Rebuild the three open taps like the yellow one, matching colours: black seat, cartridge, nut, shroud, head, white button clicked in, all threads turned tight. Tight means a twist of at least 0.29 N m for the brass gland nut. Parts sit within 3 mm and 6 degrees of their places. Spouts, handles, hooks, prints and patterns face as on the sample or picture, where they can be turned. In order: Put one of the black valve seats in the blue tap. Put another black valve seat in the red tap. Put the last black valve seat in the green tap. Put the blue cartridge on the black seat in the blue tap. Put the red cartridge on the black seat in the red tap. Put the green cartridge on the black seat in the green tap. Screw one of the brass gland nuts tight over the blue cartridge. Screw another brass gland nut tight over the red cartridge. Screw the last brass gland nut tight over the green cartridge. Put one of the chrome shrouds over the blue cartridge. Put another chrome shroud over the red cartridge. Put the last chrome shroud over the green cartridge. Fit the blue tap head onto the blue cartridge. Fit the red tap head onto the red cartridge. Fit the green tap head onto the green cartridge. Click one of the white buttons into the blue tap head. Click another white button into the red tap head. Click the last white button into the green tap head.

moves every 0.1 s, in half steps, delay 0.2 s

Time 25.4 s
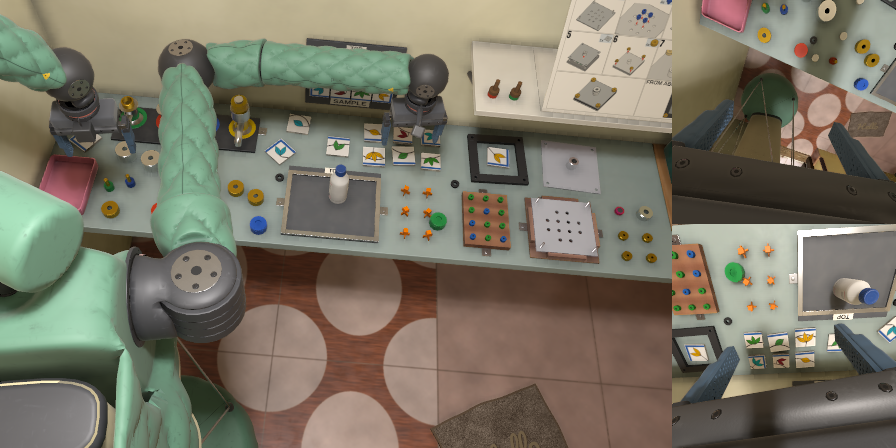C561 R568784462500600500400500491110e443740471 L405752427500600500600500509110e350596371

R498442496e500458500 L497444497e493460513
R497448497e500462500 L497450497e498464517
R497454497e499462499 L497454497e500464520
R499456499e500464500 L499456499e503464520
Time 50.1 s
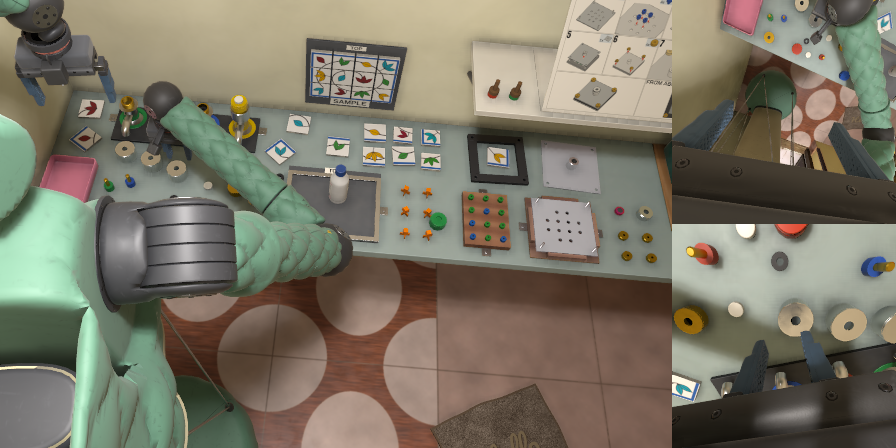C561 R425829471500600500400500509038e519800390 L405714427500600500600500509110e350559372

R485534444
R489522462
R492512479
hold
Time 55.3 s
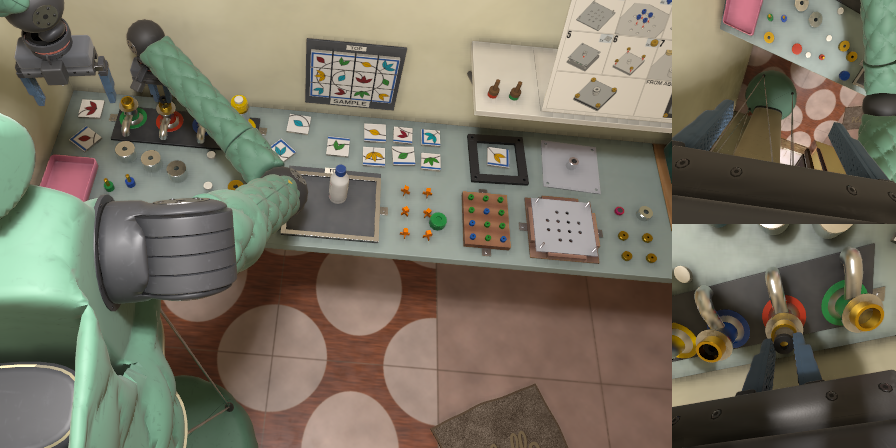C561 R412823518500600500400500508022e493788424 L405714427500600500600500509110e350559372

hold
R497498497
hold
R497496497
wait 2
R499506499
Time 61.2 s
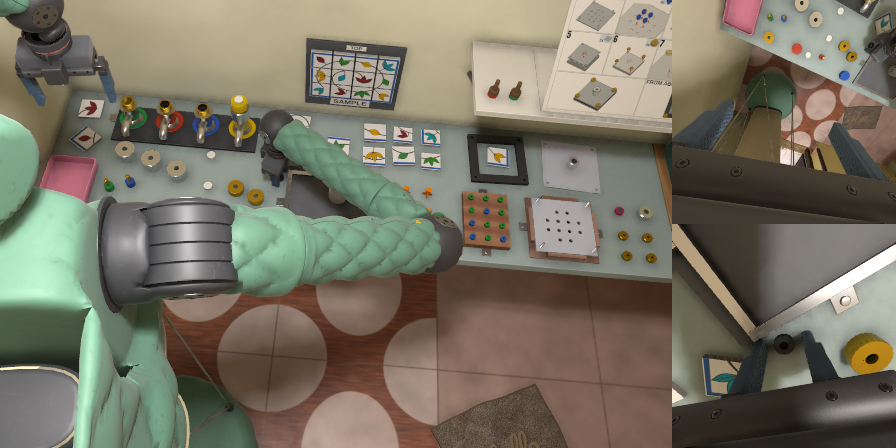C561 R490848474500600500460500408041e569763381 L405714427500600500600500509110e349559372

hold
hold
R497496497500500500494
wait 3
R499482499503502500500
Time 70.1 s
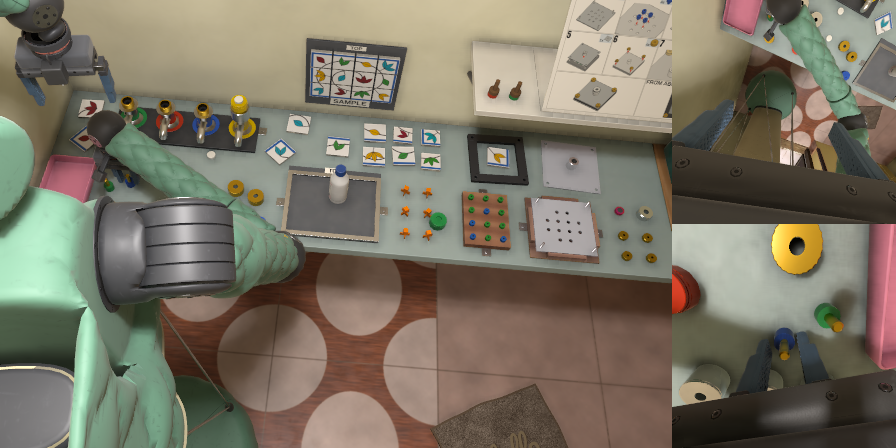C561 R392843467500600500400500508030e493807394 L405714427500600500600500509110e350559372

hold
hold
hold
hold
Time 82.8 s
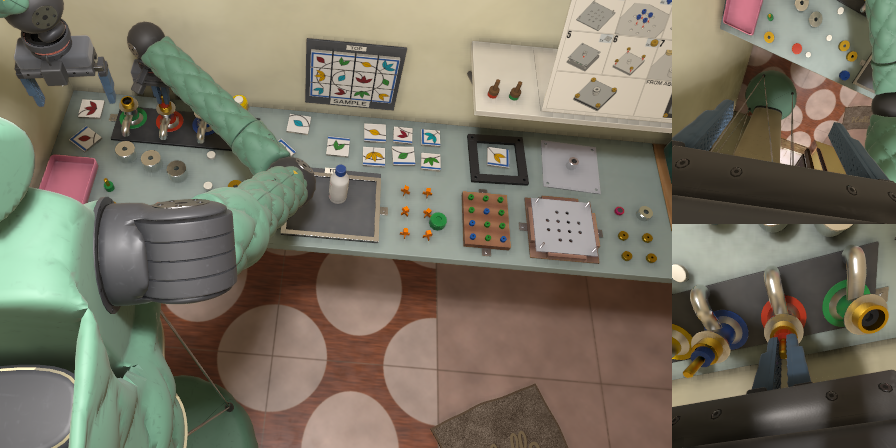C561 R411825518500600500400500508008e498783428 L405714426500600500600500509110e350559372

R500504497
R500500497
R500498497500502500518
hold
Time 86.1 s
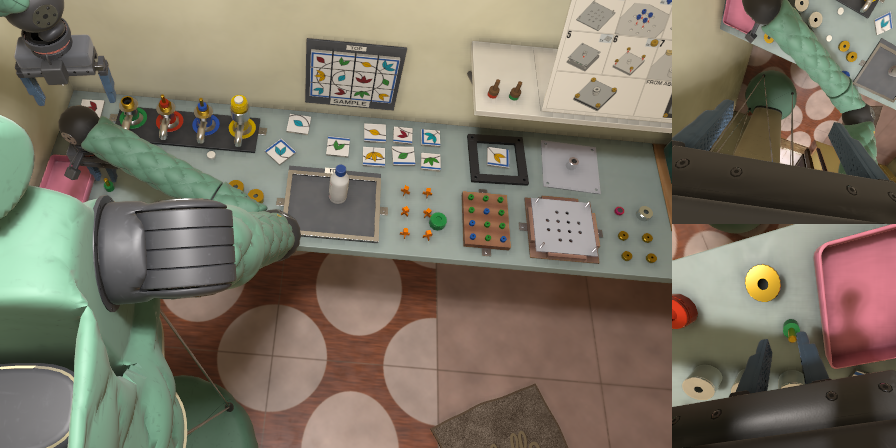C561 R380833462500600500400500509030e489802405 L405714427500600500600500509110e351559372

hold
hold
hold
R500512497
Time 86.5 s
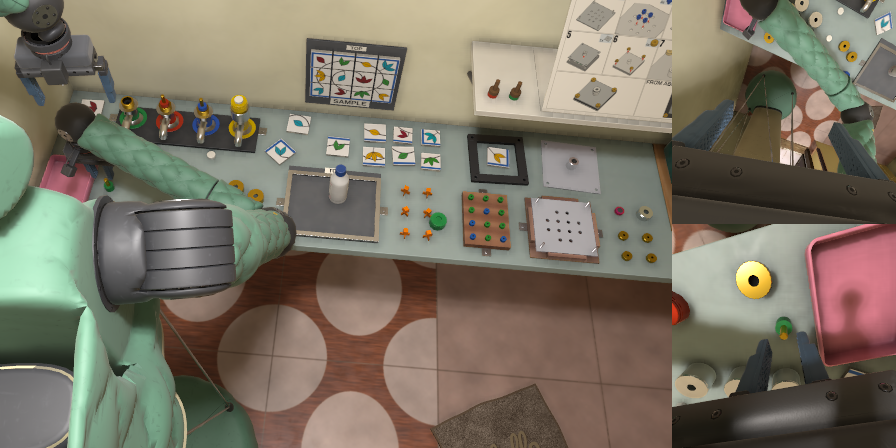C561 R378833464500600500400500509030e488802406 L405714427500600500600500509110e351559372

R499528499
R499538499
R499538499
R500532497
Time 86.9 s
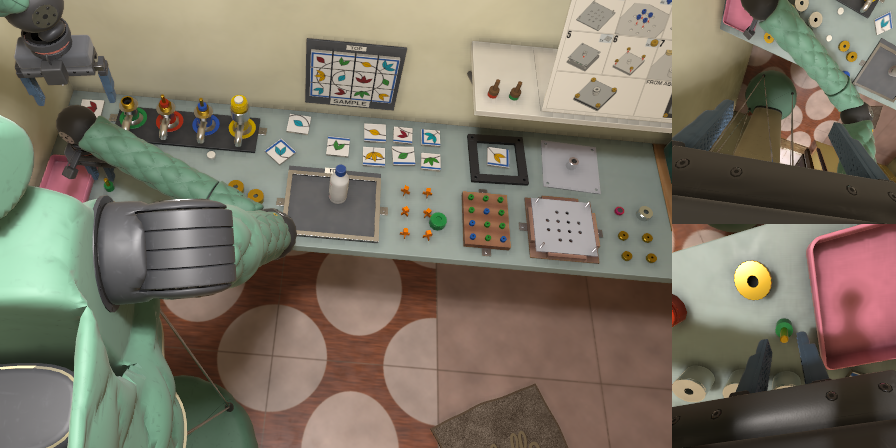C561 R378838464500600500400500509030e488803405 L405714427500600500600500509110e351559372

R500520497
R499508499
hold
hold
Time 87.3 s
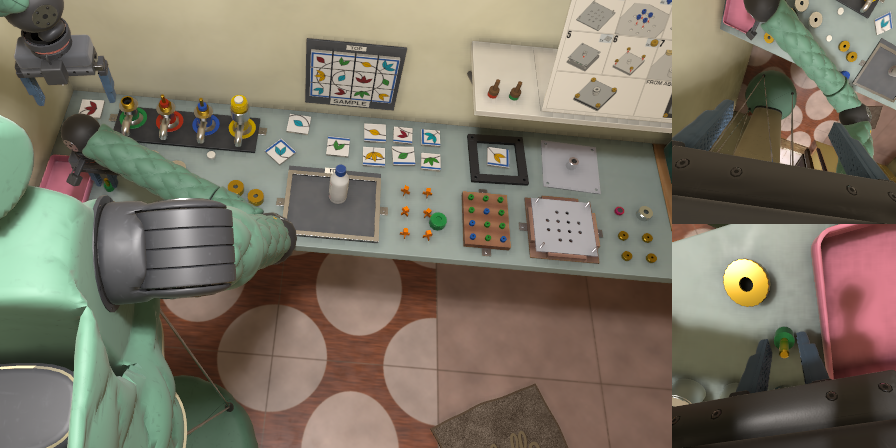C561 R378843463500600500400500509030e488803403 L405714427500600500600500509110e351559372

R500496497500500500470
hold
R499498499
hold
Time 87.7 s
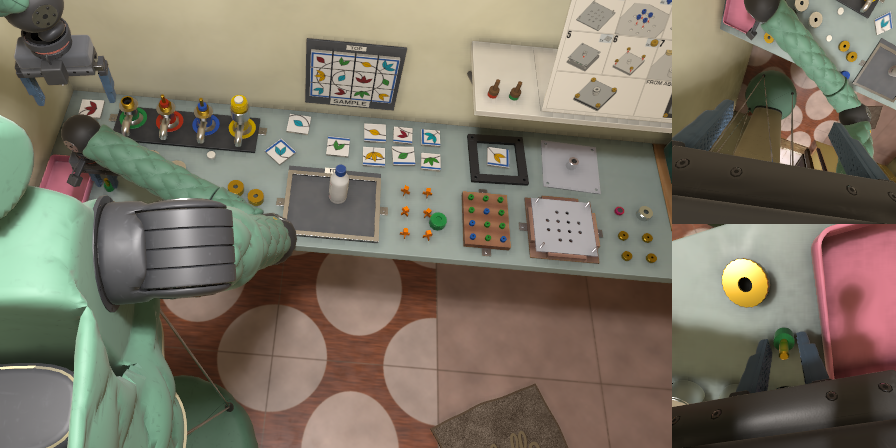C561 R378843463500600500400500509009e488803403 L405714427500600500600500509110e351559372

R499498499
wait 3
R500484500
R499466504
R500442520e496482533
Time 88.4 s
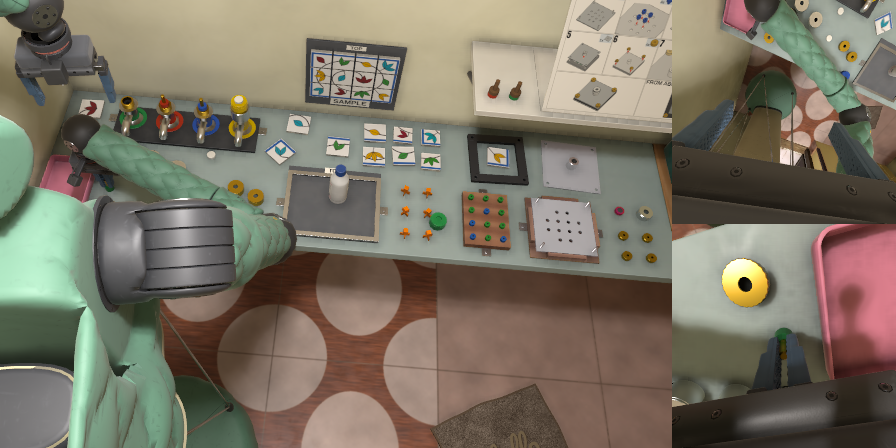C561 R378841464500600500400500509008e488803403 L405714427500600500600500509110e351559372

R504424534
R507418554
R507422565
R509442580
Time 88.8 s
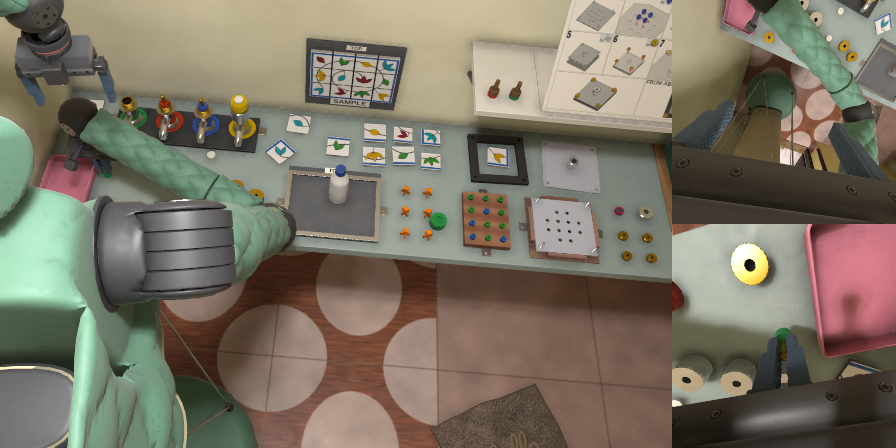C561 R379829471500600500400500509008e487799411 L405714427500600500600500509110e350559372

R512460595
R514472604
R514478607e481456560
R512480609e480452561
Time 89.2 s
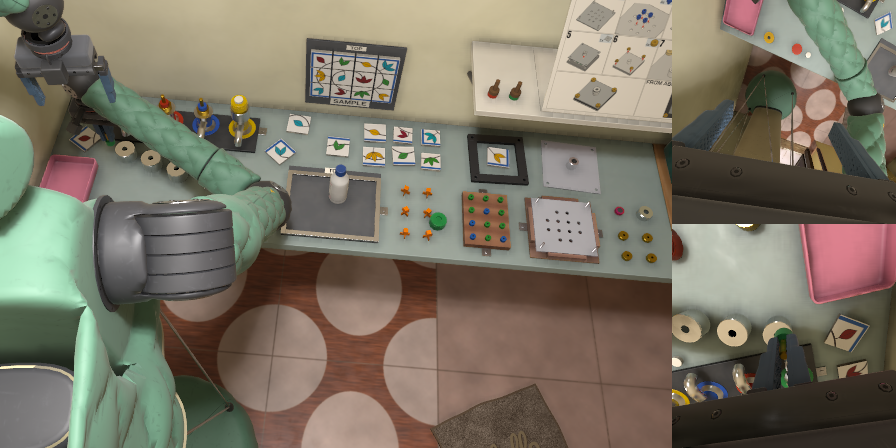C561 R382820490500600500400500509008e484792421 L405714427500600500600500509110e351559372

R512482606
R512486595
R510496576
R507502556
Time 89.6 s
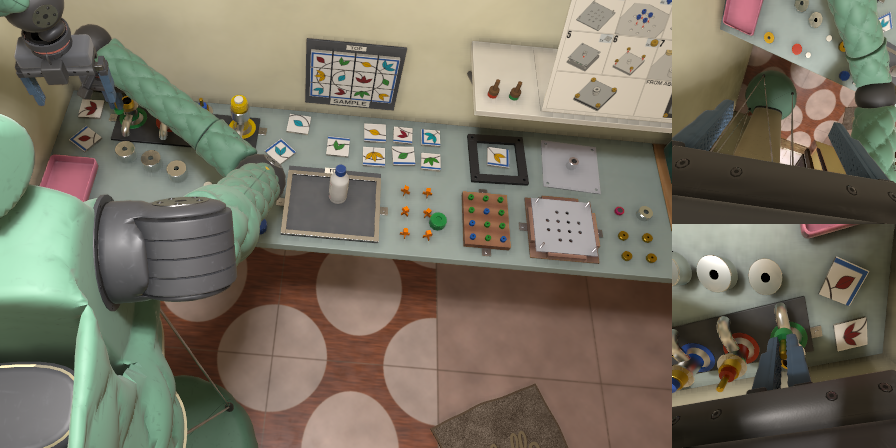C561 R385817512500600499400500509008e480783432 L405714427500600500600500509110e351559372

R503508531
R500504514
hold
hold
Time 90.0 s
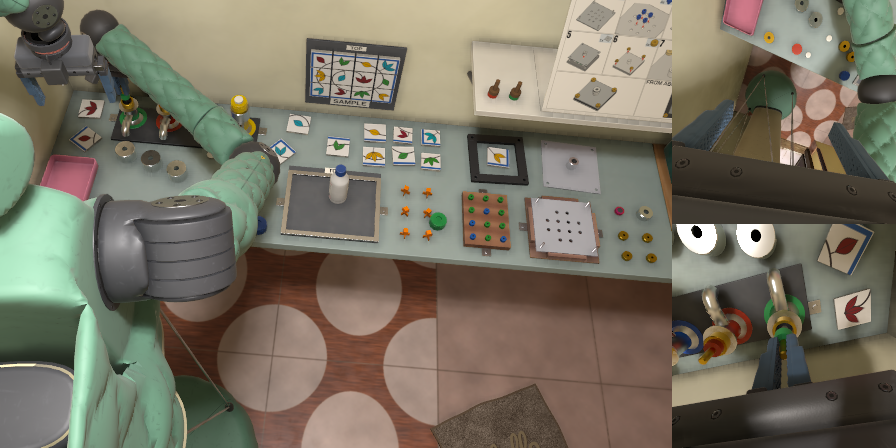C561 R386819521500600500400500509008e478781435 L405714427500600500600500509110e351559371

hold
R499506499
R499514499
R498516496
R500514497
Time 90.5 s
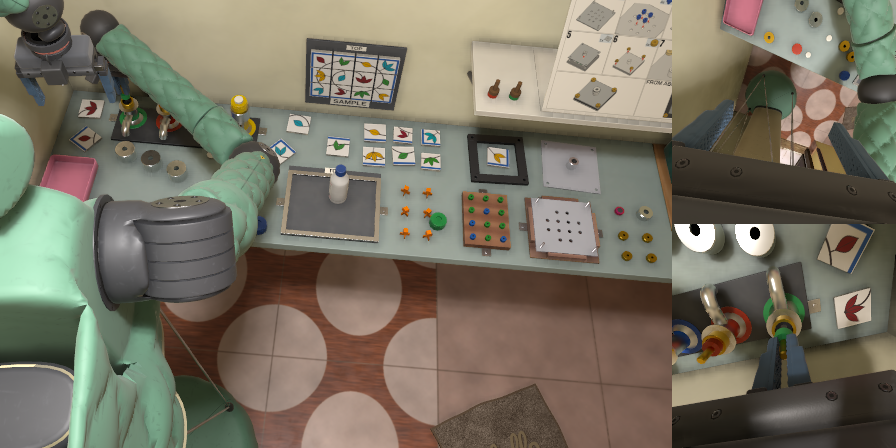C561 R386820521500600500400500509008e478781435 L405714427500600500600500509110e350559371

R499512499
R499512499
R497514497
R500516497
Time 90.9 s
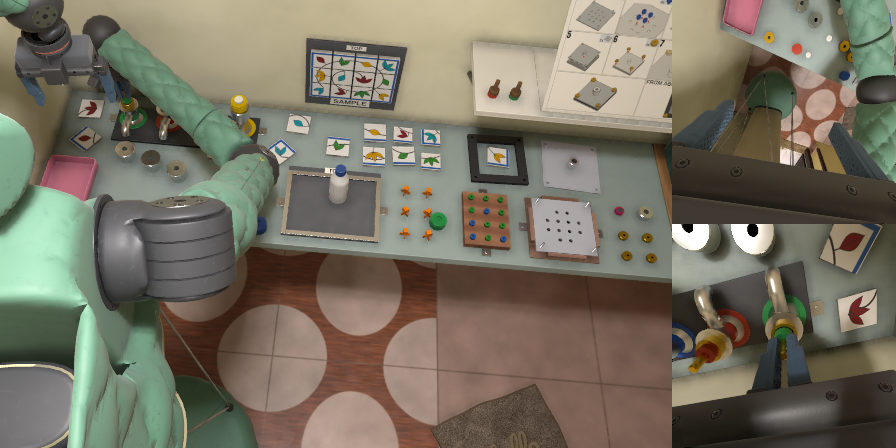C561 R386823521500600500400500509008e477782434 L405714427500600500600500509110e350559371

R499518499
R499522499
hold
hold
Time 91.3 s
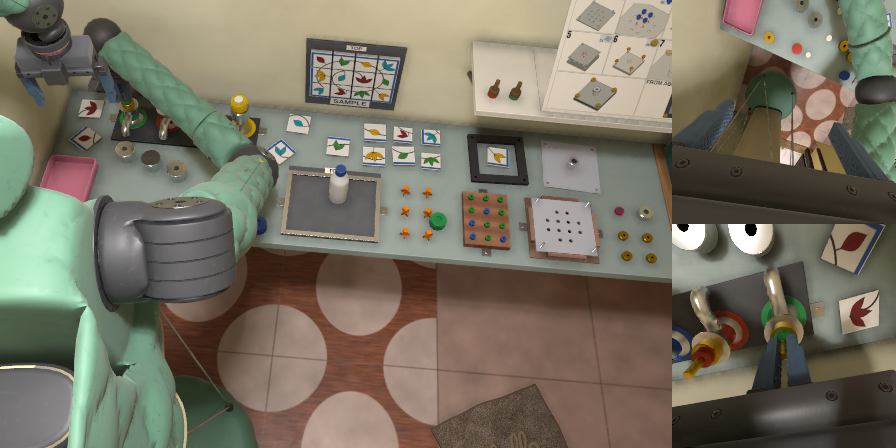C561 R386825520500600500400500509008e477782434 L405714426500600500600500509110e351559372

hold
R500514497
R500504497
R500500497
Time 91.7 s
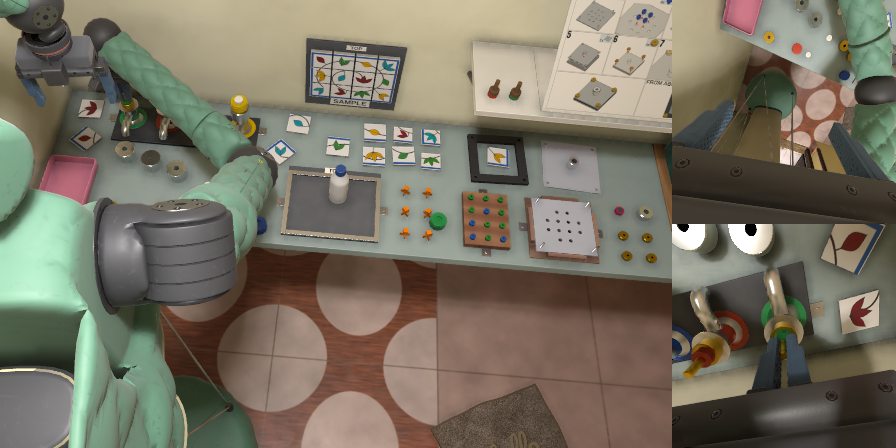C561 R386825521500600500400500509008e477782434 L405714427500600500600500509110e350559373

R499498499500500500518
hold
hold
hold
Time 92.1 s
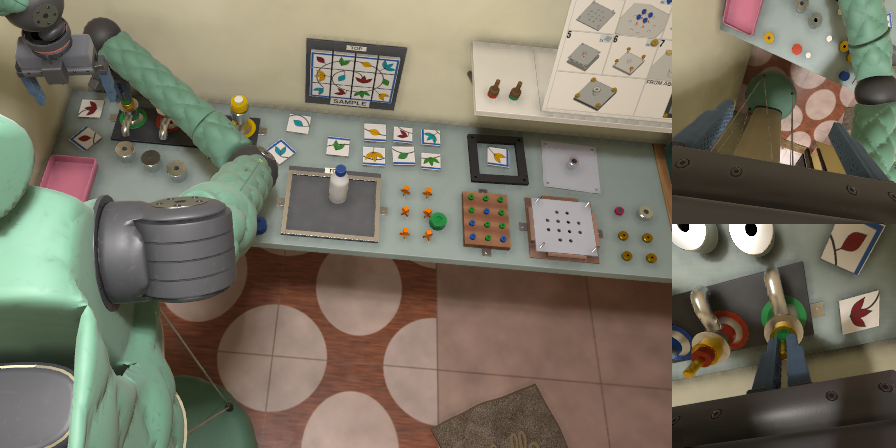C561 R386825521500600500400500509026e477782434 L405714427500600500600500509110e350559372

R500492497
R500482497500498500500
R501470496500494500500
R505458491500488500500
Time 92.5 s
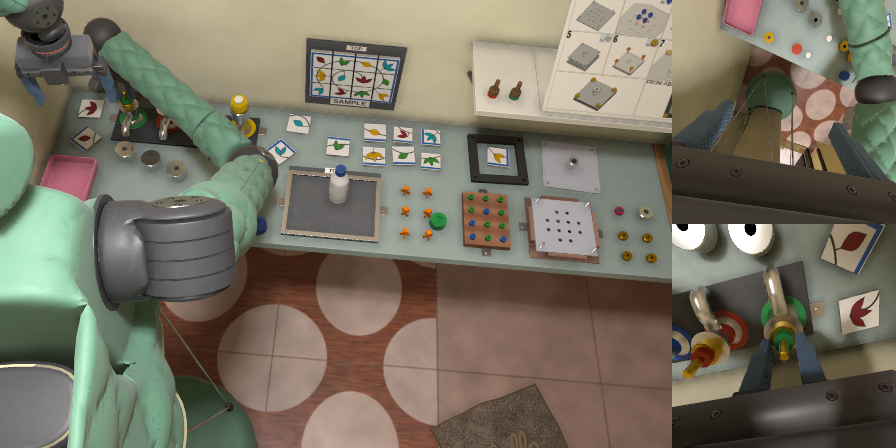C561 R386824521500600500400500508026e477782434 L405714427500600500600500509110e350559371

R514454486500484500500e522482515
R532464472500480500500
R553480459500474500500
R571492443500470500500
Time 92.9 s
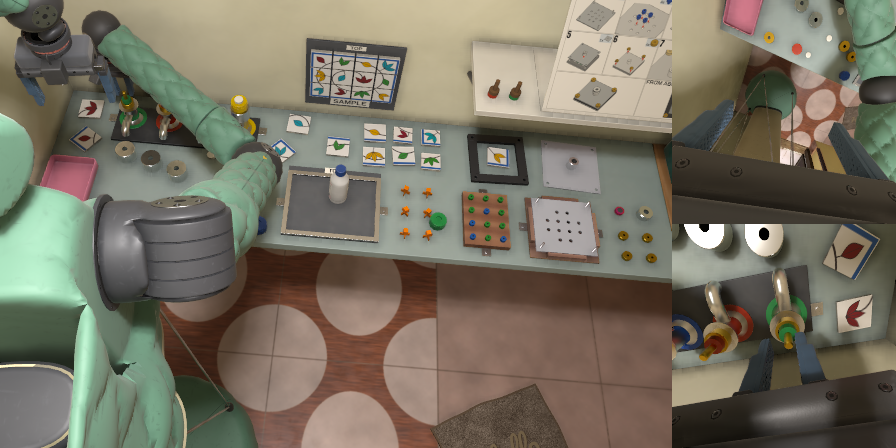C561 R389816518500600500400500497026e483780435 L405714427500600500600500509110e350559371

R581496436500466500504
R585500432500464500500
R583502433499462499512
R582510435499462499500
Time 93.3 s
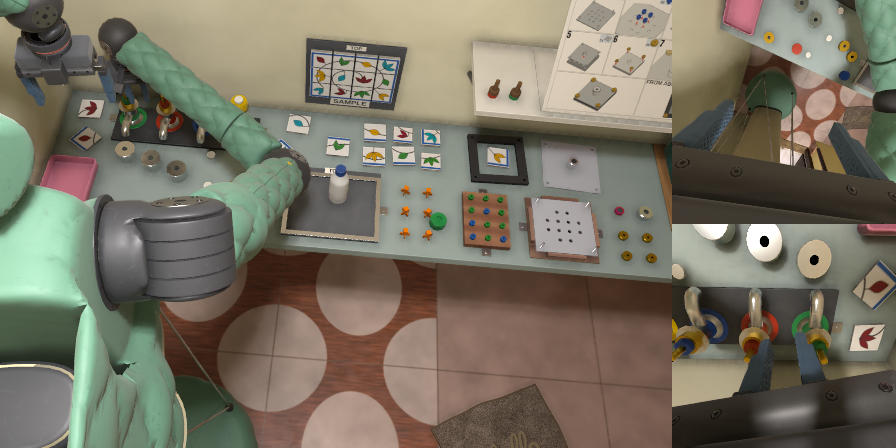C561 R406815505500600501404500474028e503781428 L405714427500600500600500509110e350559371

R581518436499460499509
R584526436500460500500
R585528435500458500507
R582528435499460499500
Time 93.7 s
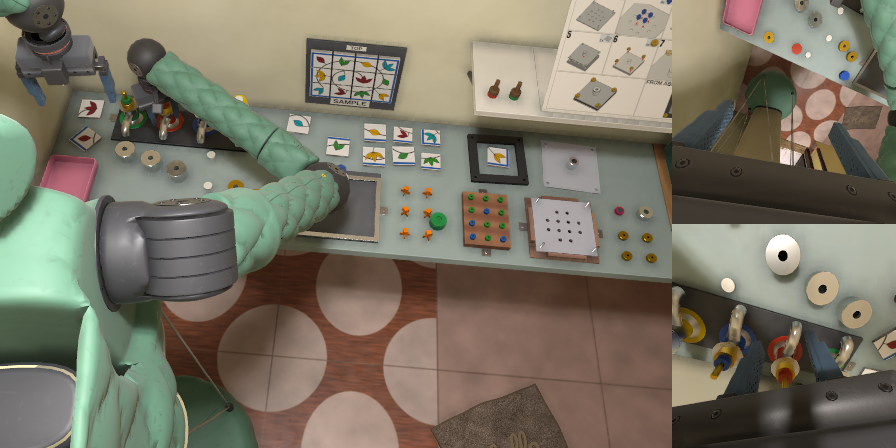C561 R421818494500600501413500450047e524779418 L405714427500600500600500509110e350559372

R581526436499462499506
R581528436499464499500
R581532436500466500500
R575542439500468500500
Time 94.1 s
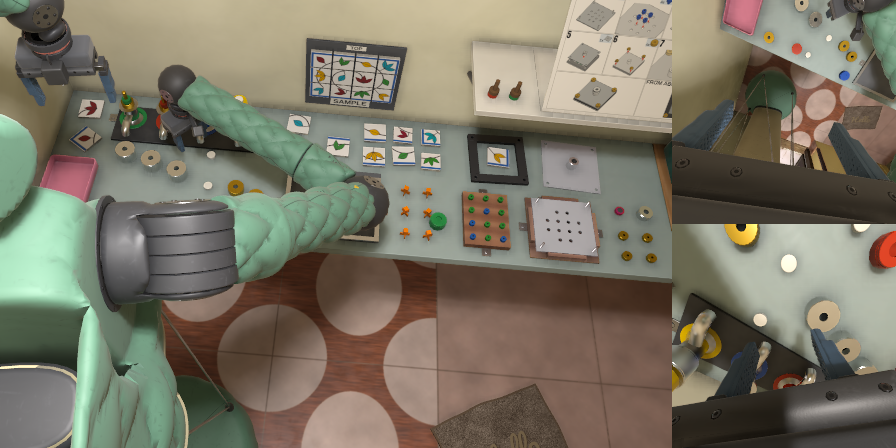C561 R439824481500600501431501428060e543774407 L405714427500600500600500509110e350559372

R570546445500472500500
R560544452499478499500
R547538459499482499500
R533528471500486500500
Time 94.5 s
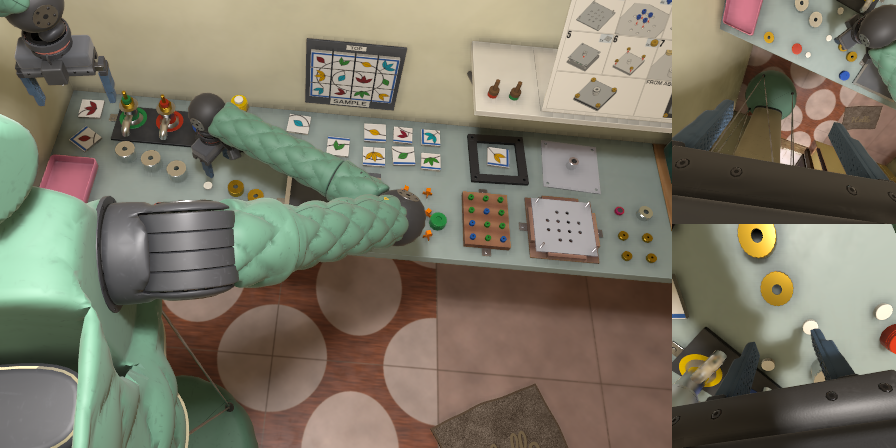C561 R454833469500600501448501415060e558767395 L405714427500600500600500509110e350559372

R522518480500492500500
R511506491500496500500
hold
hold
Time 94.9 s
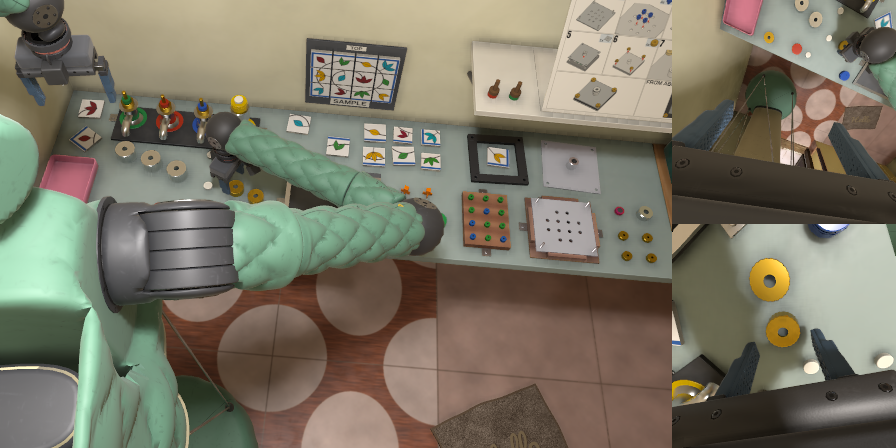C561 R461839463500600500456500410060e562765391 L405714427500600500600500509110e349559372

hold
hold
hold
R497496497
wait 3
R499510499
R499520499e493504504
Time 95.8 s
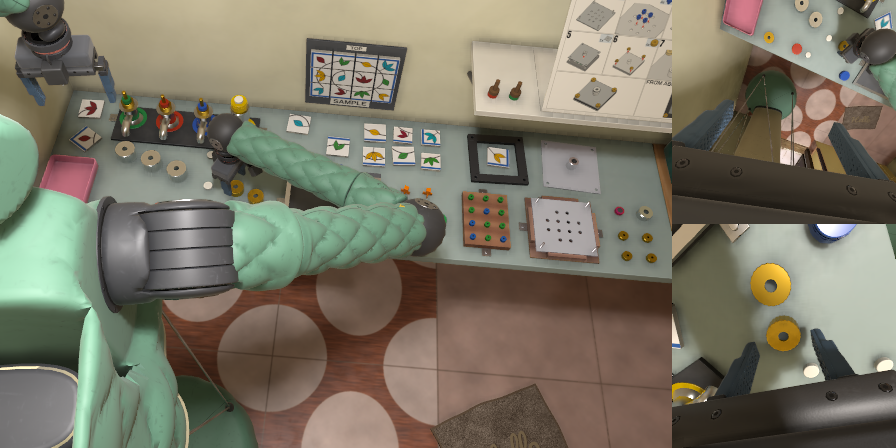C561 R461839464500600500456500410060e562765391 L405714427500600500600500509110e350559372

R499528499
R499528499
R499524499
R499514499
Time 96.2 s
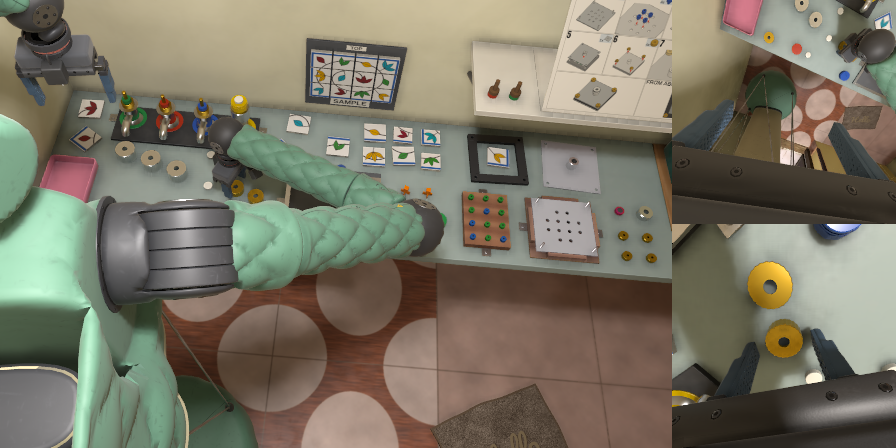C561 R461846464500600500456500410060e561766391 L405714427500600500600500509110e350559372

R499506499
hold
hold
R498496496500500500475
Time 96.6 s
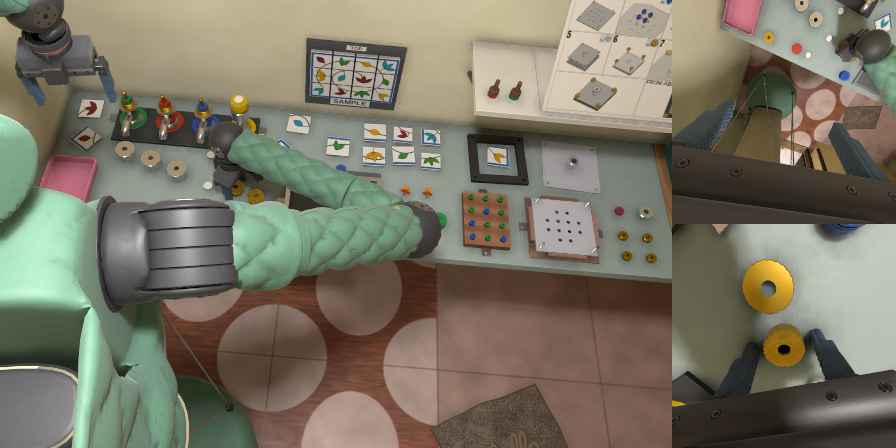C561 R461847464500600500456500410060e560767391 L405714427500600500600500509110e350559372

hold
hold
hold
hold
hold
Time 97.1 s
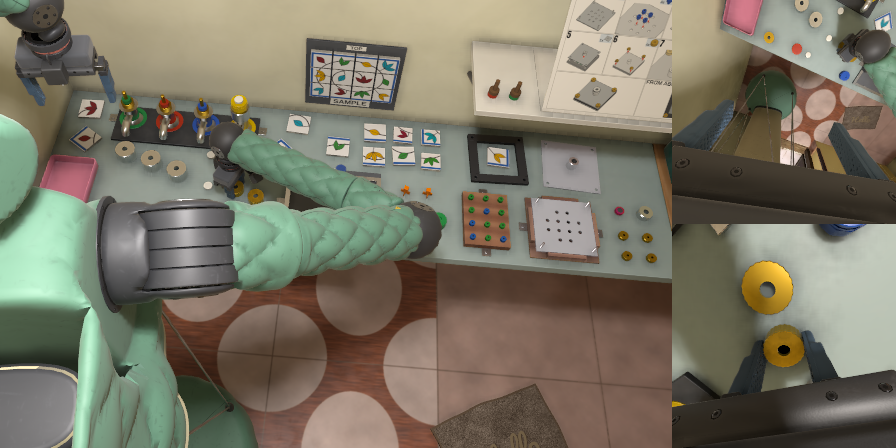C561 R461847464500600500456500410041e561767391 L405714427500600500600500509110e350559372

R499482499500494500492
R497464503500488500500
R492438514500476500500
R484422529500466500500
R474412550500456500500
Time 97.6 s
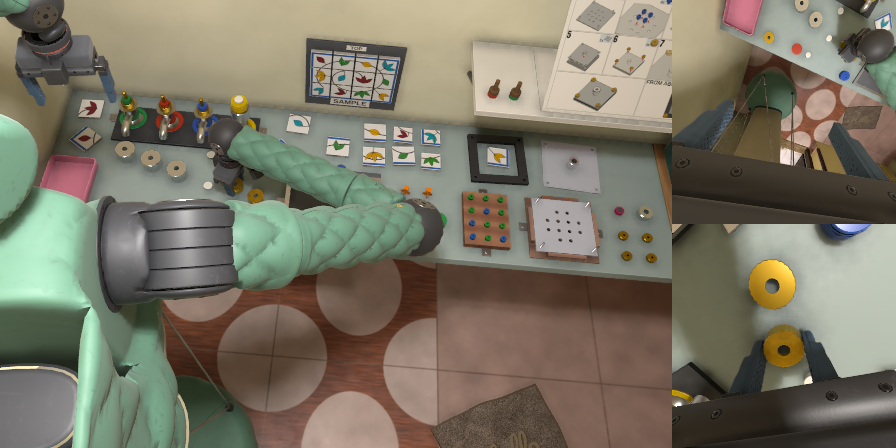C561 R461841465500600500464500407041e561765393 L405714427500600500600500509110e350559372

R466416567500450500500
R459428583500446500500
R455442590500442500500
R454450594501440499500
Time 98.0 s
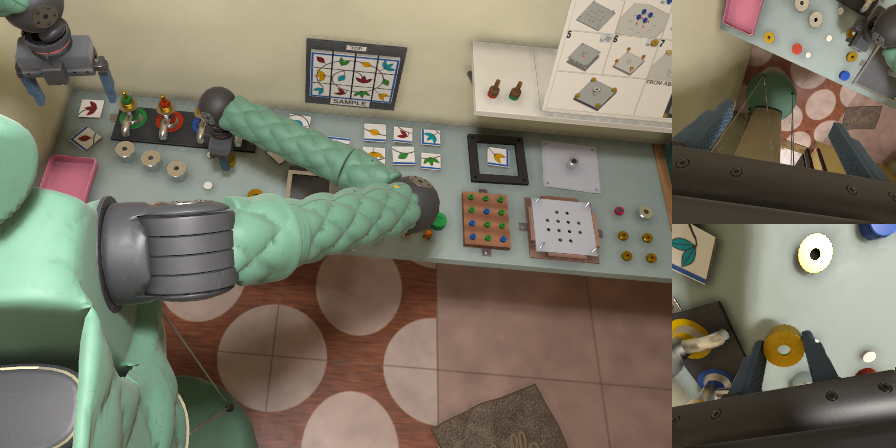C561 R453824481500600500504500400041e557760406 L405714427500600500600500509110e350559372

R453452596501440499500
R451454597501442499500
R453458596500446500500
R459472583501454501500
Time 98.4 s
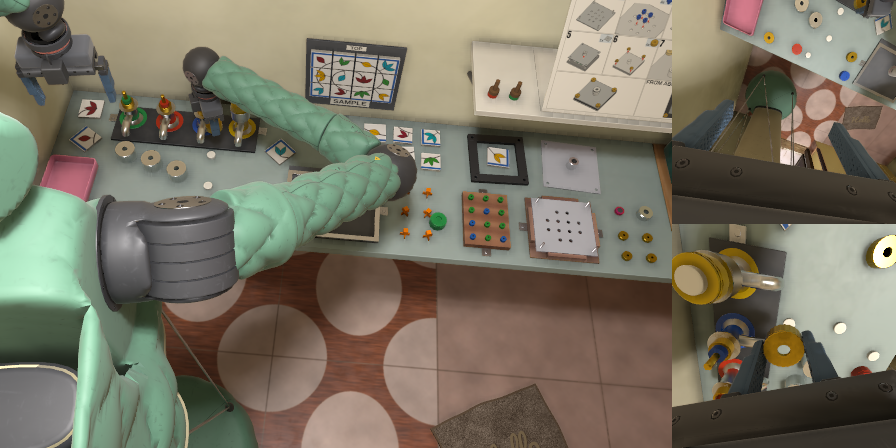C561 R445816499500600500540500408041e545756423 L405714427500600500600500509110e350559372

R463484573501460501500
R474498550503472500500
R484504531501482499500
R492506511501490499500
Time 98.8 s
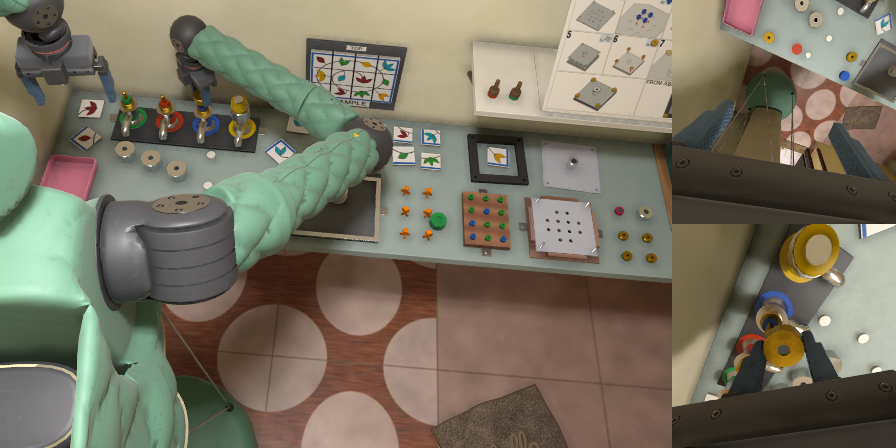C561 R438813514500600500564500423041e535753434 L405714427500600500600500509110e350559371

hold
hold
hold
R499508499
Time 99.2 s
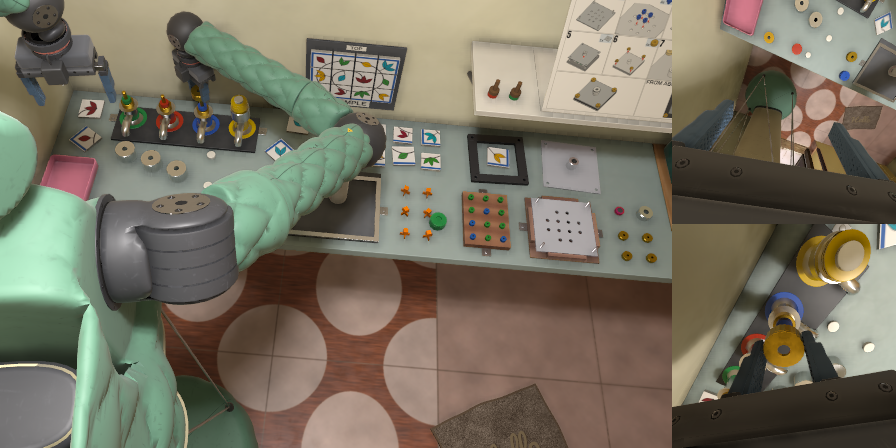C561 R437814516500600500568500427041e533753435 L405714427500600500600500509110e350559371

R499520499
R497528497
R497526497
R498524496
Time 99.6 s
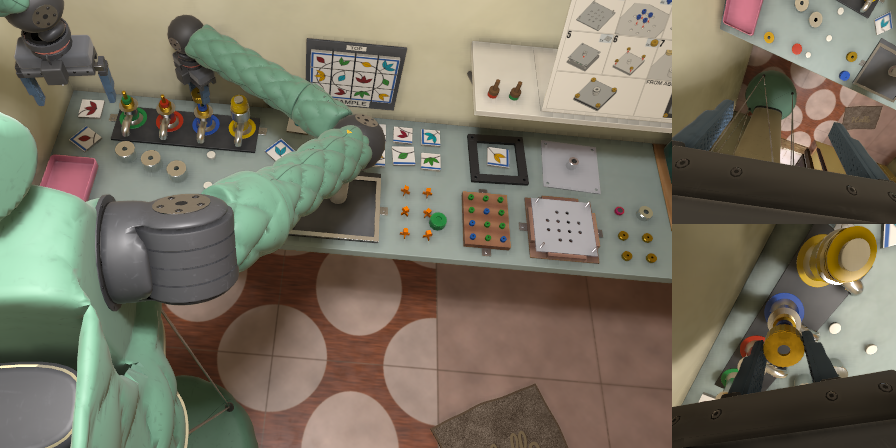C561 R437818516500600500568500426041e533754434 L405714427500600500600500509110e350559371

R500522497
R500522497
R497522497
R497518497500500500500
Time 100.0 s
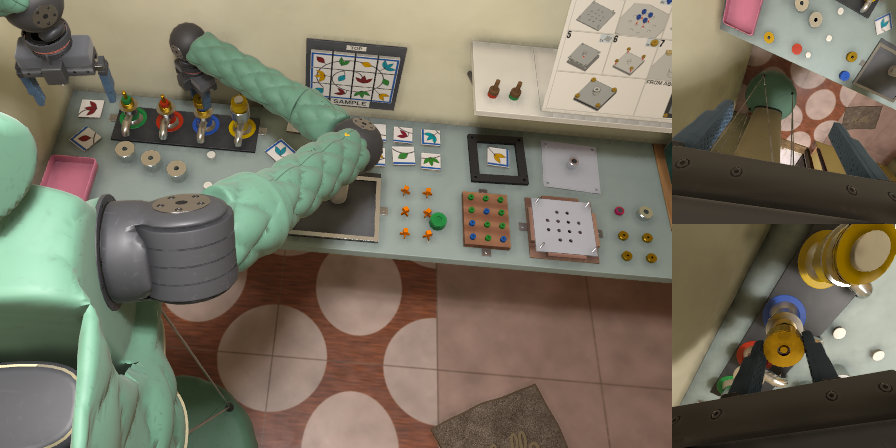C561 R437824516500600500568500426041e532757434 L405714427500600500600500509110e350559371

R499516499
hold
hold
hold
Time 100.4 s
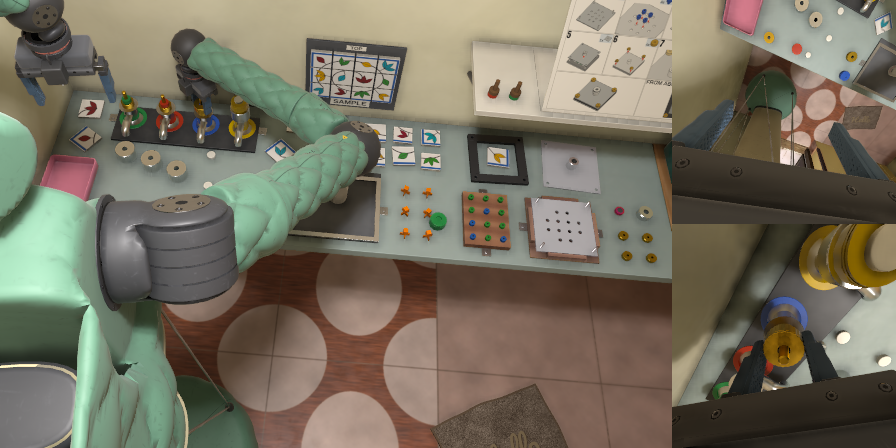C561 R437827516500600500568500426041e531758433 L405714427500600500600500509110e350559371

R499496499500546500500
R499496499500590500500e484526490
R499496499500614500500
R499496499500614500500
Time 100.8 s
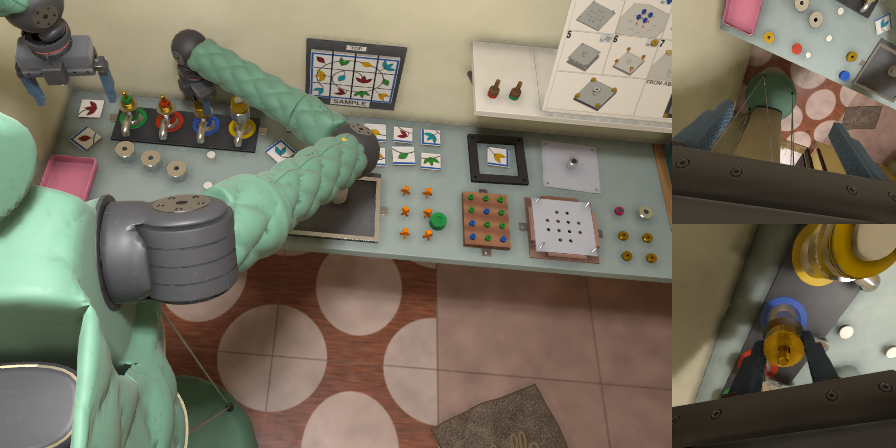C561 R437827516500600500542500409041e530760432 L405714427500600500600500509110e350559372

R499496499500616500500
R499496499500614500500
R499496499500612500500
R497496497500612500500
